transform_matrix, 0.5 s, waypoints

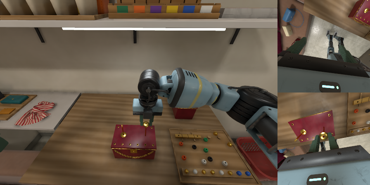R 453 -80 1008, 0 1 -100, -15 -99 -1, 28. L 289 301 1205, 0 0 -100, 0 -100 0, 110. Base. Head -7 37. Camera 152 -10 1409, 79 -10 -60, -12 -99 0
right matrix: 0.989 -0.149 -0.001 0.453 -0.149 -0.989 0.007 -0.080 -0.002 -0.007 -1.000 1.008; gripper: 0.028
left matrix: 1.000 -0.001 0.000 0.289 -0.001 -1.000 -0.001 0.301 0.000 0.001 -1.000 1.205; gripper: 0.110
base: 0.000 0.000 0.000
head: -0.121 0.650

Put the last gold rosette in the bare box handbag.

right matrix: 0.987 -0.162 -0.002 0.453 -0.162 -0.987 0.001 -0.081 -0.002 0.000 -1.000 0.976; gripper: 0.000
left matrix: 1.000 0.001 0.000 0.289 0.001 -1.000 -0.002 0.301 0.000 0.002 -1.000 1.205
head: -0.122 0.650
